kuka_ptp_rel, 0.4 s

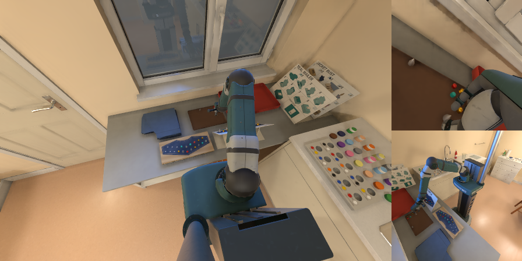R joints 14 63 96 -16 1, 640 -128 75, 0 1 -100, 97 -25 0, 10, tips 15 29 124, 15 64 125, 7 44 74. Torso joints 778. Base. Camera 6 160 934, 50 -9 -86, -19 -98 0

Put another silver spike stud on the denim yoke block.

PTP_REL {A1 1.28, A2 4.86, A3 -7.23, A4 2.30, A5 -0.02}
GRIP(10.2)
